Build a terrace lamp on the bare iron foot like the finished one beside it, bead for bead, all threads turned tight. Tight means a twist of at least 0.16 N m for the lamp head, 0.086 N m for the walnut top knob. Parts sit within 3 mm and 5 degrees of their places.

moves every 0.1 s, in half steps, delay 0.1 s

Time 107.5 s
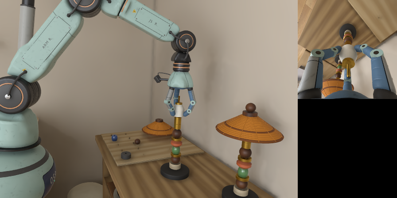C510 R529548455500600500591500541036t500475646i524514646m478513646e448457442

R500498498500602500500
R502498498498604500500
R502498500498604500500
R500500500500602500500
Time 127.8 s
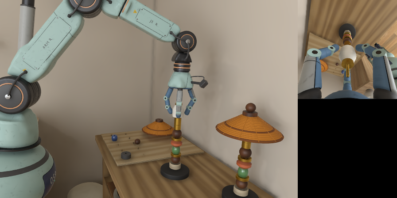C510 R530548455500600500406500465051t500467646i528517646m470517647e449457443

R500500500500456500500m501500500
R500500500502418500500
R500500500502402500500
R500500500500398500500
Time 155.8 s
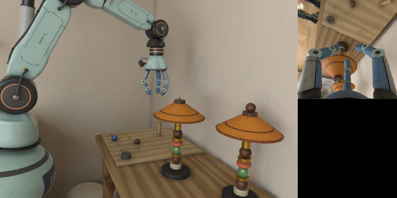C510 R507539493504600500593496536046t500469647i527516647m473516647e433450452

R470592550500466502500
R471592546500466502500
R471592544500468502500
R471594544500466502500
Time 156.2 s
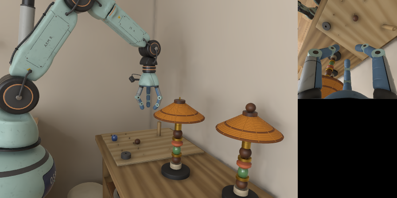C510 R500559504502600500581499559046t500469647i527516647m473516647e438455460

R471594544502466502500
R473592544502468502500
R473592542500468502500
R473588540500468500500
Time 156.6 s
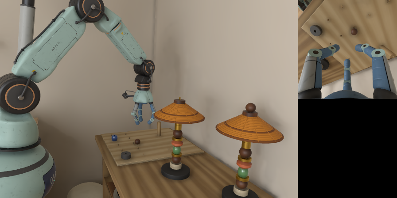C510 R495577512501600500566499575046t500469647i527516647m473516647e443460468

R478568534500474500500
R486546523500484500500
R493524511502492500500
hold
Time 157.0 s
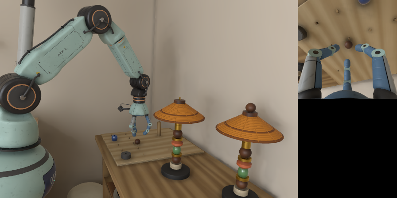C510 R490593520500600499550500587046t500469647i527516647m473516647e447469477

hold
hold
hold
hold
hold
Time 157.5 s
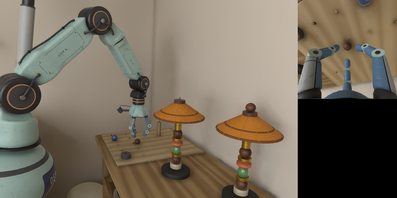C510 R490593520500600500549500587046t500469647i527516647m473516647e447469476

R500522500
R500546502
R502548502
R502536500
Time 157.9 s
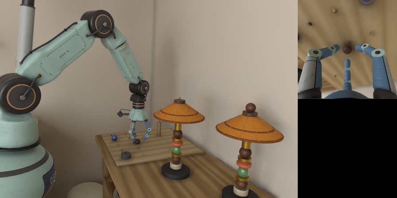C510 R490601520500600500549500587046t500469647i527516647m473516647e450473479

R500518498500500500500
hold
R500500500
hold
Rt500505500i496498500m504498500
hold
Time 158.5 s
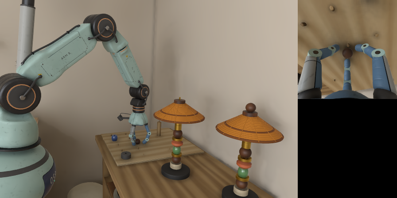C510 R490603520500600500549500587046t500469647i527516647m473516647e451474480

Rt500505500i496498500m504498500
Rt500505500i496497500m504497500
Rt500505500i496497500m504497500
Rt500505500i496497500m504497500
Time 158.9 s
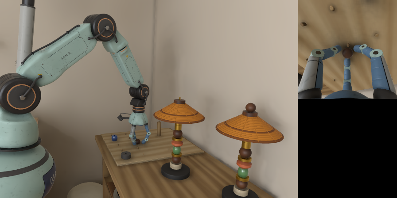C510 R490603520500600500549500587034t500476647i522513647m478513647e451474480

Rt500505500i496498500m505498500
Rt500505500i496498500m505498500
Rt500505500i495498500m505498500
Rt500503498i496498498m504497498
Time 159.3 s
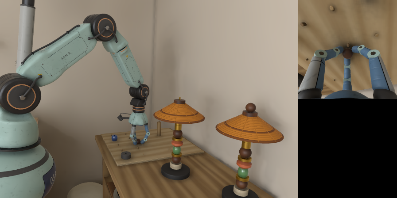C510 R490603520500600500549500587026t500480647i519511647m482511647e451474480

Rt500509495i488493493m512493493
Rt500515492i481489488m519489488
R500496500t500516492i480489488m520489488
R500478500i481489489m519489489
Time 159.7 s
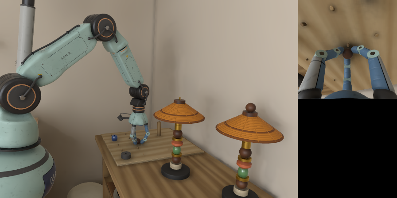C510 R490603520500600500549500587022t500482646i517510646m483510646e451474480

R502458498500498500500
R505446490500490500500
R511440481500480500500i481490490
R516446475500472500500
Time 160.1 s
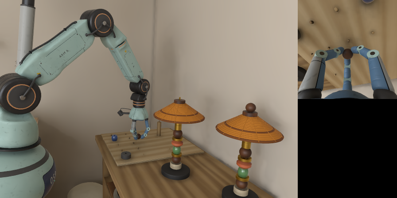C510 R491593519500600500545500589021t500482646i517509646m484509646e447468475

R520452471500466500500
R522456468500464502500
R522458468500464502500
R522456466500462500500
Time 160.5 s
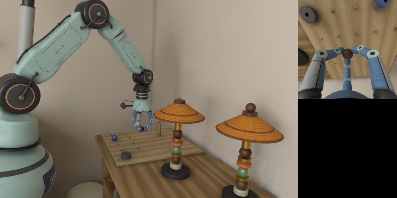C510 R495583512500600501521500598021t500482646i517510646m484509646e445463468

R520456467500462500500
R520456467500462500500
R522456466498462500500
R522458466498462500500
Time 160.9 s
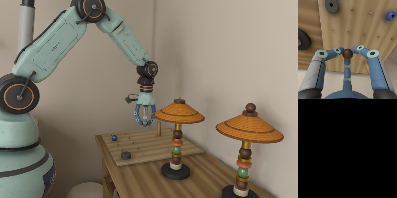C510 R500573505500600501492499600021t500482646i517510646m484509646e443458462

R522458468500462500500
R522456466500462500500
R520456467500464500500
R522456466500462500500
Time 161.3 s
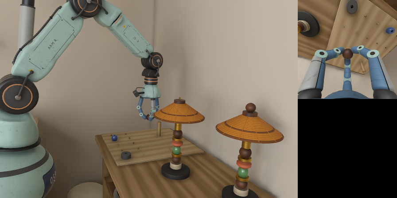C510 R504565498500600500467500594021t500482646i517510646m484509646e442456459

R522458468500462500500
R522456466500462500500
R520458467500464500500
R522456466500464500500
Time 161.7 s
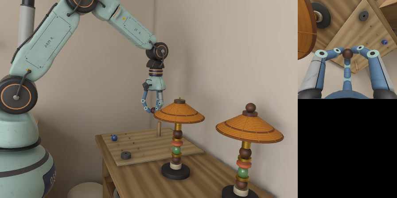C510 R508555491500600500441500581021t500482646i517510646m484509646e440454454

R522458468500462500500
R522458468500462500500
R520458467500464500500
R522456466500462500500
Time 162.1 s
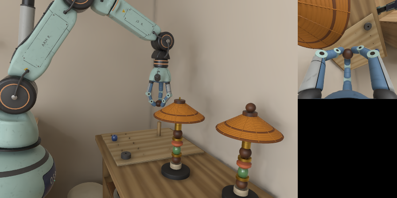C510 R513545483500600500421500561021t500482646i517510646m484509646e439452450

R522456466500462500500
R522458466500464500500
R522458466500464498500
R522458466500462498500
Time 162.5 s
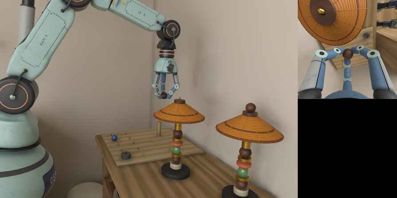C510 R518535475500600501406500533021t500482646i517510646m484509646e439451447

R524458464500462500500
R529468454500470500500
R534478445498480500500
R532488448
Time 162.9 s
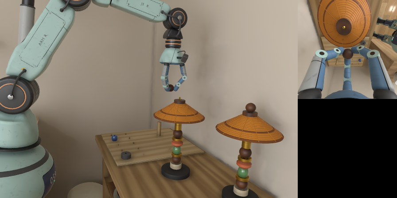C510 R524527465500600500400500509021t500482646i517510646m484509646e441452444

R527498458500498500500
R514502477
hold
R500500500
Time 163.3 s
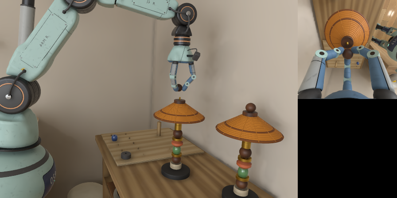C510 R529526458500600500400500507021t500482646i517510646m484509646e444454443

R500500500
hold
hold
hold
R504514494
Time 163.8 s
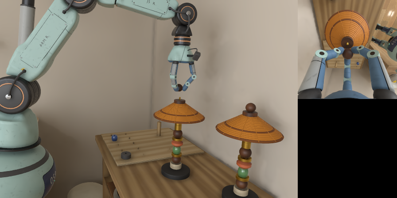C510 R529526458500600500400500507021t500482646i517510646m484509646e444454443

R509526485
R507526487
R504522494
R500520500m518488490
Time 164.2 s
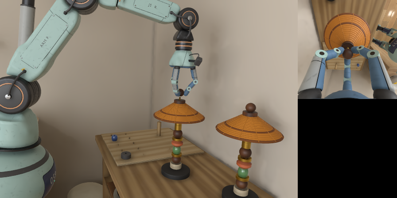C510 R530531456500600500400500507021t500482646i517510646m484509646e445455442

R500518500
R500510500
hold
hold
R500504500500542500500
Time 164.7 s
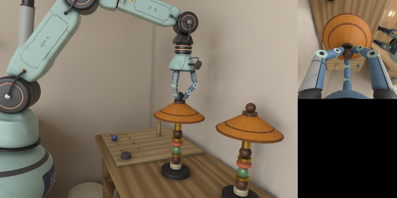C510 R530533456500600500400500507021t500482646i517510646m483509646e446455442

R500504500500586500500
R500504500498602500500
R500504502498604502500
R500504502500604502500
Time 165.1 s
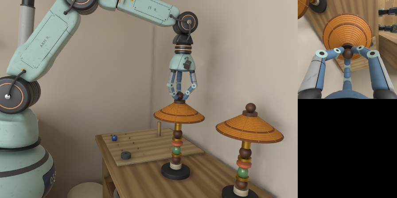C510 R530533456500600500422501562021t500482646i517510646m483509646e446455442

R500504500500604500500
R500504500500604500500
R500504502498604500500
R500504502498604500500
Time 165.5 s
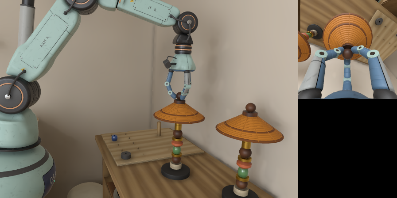C510 R530533455500600500487500599021t500482646i517509646m484509646e446455442

R500504502500606500500
R500504500500604500500
R502504500500604502500
R502504502500604502500
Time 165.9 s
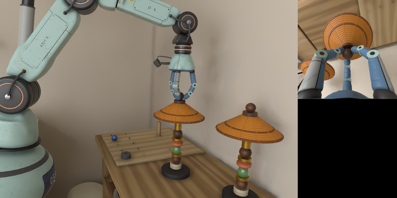C510 R530533455500600500561500579021t500482646i517509646m484509646e446455442

R500504502500604500500
R500504502500604500500
R502504502500604500500
R502504500498604500500
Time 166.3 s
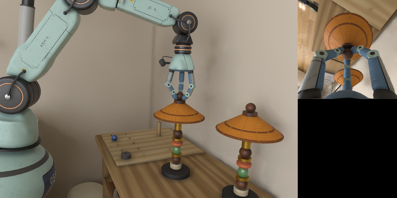C510 R530533456500600500599500513021t500482646i517509646m484509646e445455442

R502504500498604500500
R502504502500602500500
R502504500500604500500i482489490m518489489
R502504500500604500500
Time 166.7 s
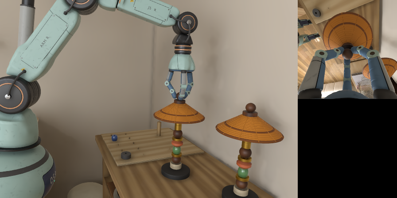C510 R530533456500600500580500440021t500482646i517509645m483509646e446455442

R502504500500604500500
R502504500500602500500
R502504500498604500500
R502504500498604500500
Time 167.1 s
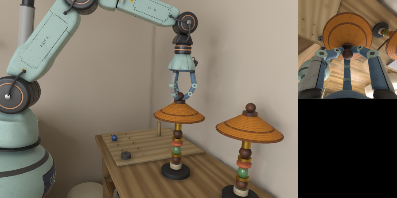C510 R530533456500600500515500401021t500482646i517509645m484509646e446455442

R502506500500606500500
R502504500500606500500
R502504500500604500500
R502504500500604500500
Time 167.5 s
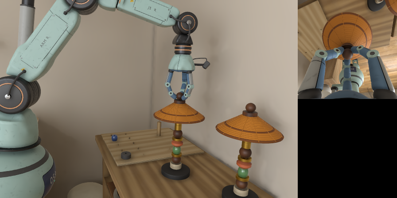C510 R530533456500600500449500414021t500482646i517509645m484509646e446455442

R502504500498596502500
R502504500498560502500
R500504500500522500500
R500504500
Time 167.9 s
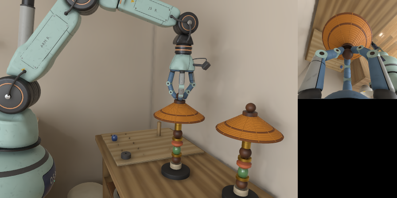C510 R530533456500600500407500463021t500482646i517509645m484509646e446455442

R500504500500502500500
hold
hold
Rt500512495i486493493m513492493
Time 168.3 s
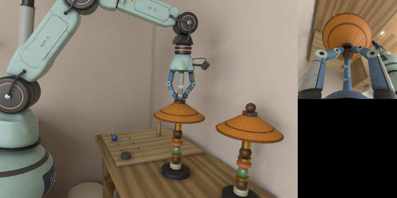C510 R530533456500600500407500464022t500482646i517509646m483509646e446455442

Rt500504498i495497498m505497498
Rt500499500i501500500m499500500
Rt500497500i503501500m498501500
Rt500496500i504502500m496502500
hold
Rt500497500i502501500
